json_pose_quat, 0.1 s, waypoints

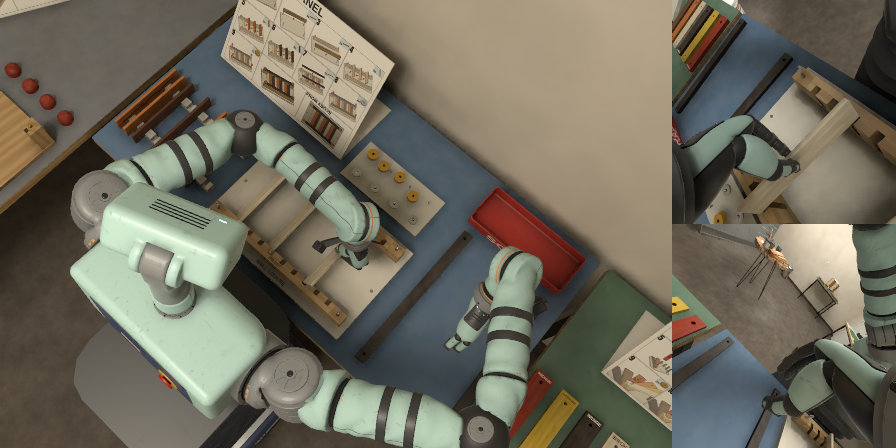R 362 -401 1048, 0 1 -100, -100 0 0, 35, tips 13 15 104, 18 63 105, 3 63 106. L 358 -100 917, -1 52 -85, 1 85 52, 0, tips 13 -30 105, 13 -47 106, 6 -37 55. Base. Camera 6 -306 2305, 27 18 -95, 67 -74 5
{"right": {"position": [0.362, -0.401, 1.048], "rotation": [0.002, -0.708, 0.706, 0.002], "gripper": 0.035, "thumb": [0.013, 0.015, 0.104], "index": [0.018, 0.063, 0.105], "middle": [0.003, 0.063, 0.106]}, "left": {"position": [0.358, -0.100, 0.917], "rotation": [0.006, -0.006, -0.962, -0.273], "gripper": 0.000, "thumb": [0.013, -0.030, 0.105], "index": [0.013, -0.047, 0.106], "middle": [0.006, -0.037, 0.055]}, "base": [0.000, 0.000, 0.000]}

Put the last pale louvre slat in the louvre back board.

{"right": {"position": [0.363, -0.402, 1.047], "rotation": [-0.001, -0.709, 0.705, 0.003], "thumb": [0.013, 0.014, 0.105], "middle": [0.003, 0.064, 0.106]}, "left": {"position": [0.358, -0.100, 0.909], "rotation": [0.007, -0.006, -0.961, -0.275], "thumb": [0.014, -0.038, 0.103], "index": [0.015, -0.039, 0.104]}, "base": [0.001, 0.001, 0.001]}
